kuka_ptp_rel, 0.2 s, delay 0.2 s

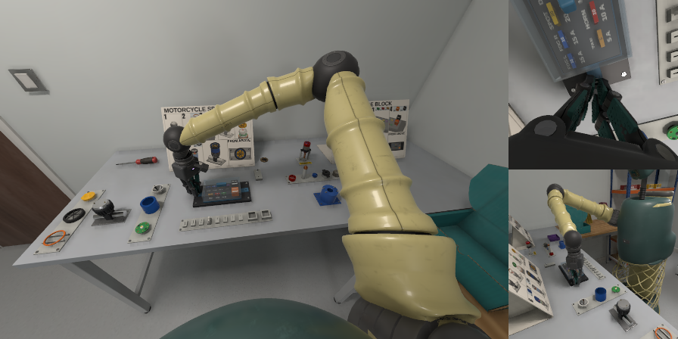R joints 119 21 60 106 113 66 30, 673 36 32, -1 0 -100, -68 74 1, 8. Torso joints 494. Base. Head -20 39. Camera 131 -30 534, 73 -27 -63, -34 -94 0

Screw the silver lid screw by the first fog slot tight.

PTP_REL {A1 1.37, A2 -0.48, A3 -1.87, A4 0.12, A5 1.22, A6 -1.51, A7 12.25}
GRIP(0.0)
